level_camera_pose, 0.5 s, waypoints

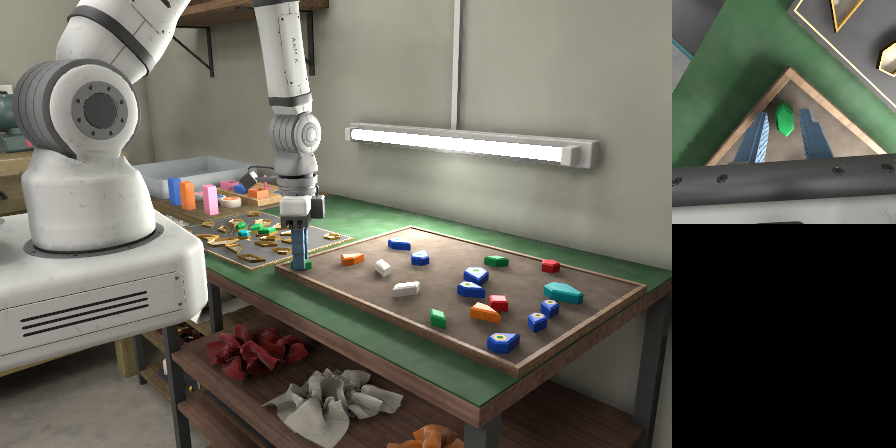R -73 325 939, 0 100 0, 7 0 100, 32. Base. Camera 355, -1 27 96, 100 3 0
R482581485500600500507500600032 B500500500

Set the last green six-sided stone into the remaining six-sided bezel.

R482581485500600500507500600009
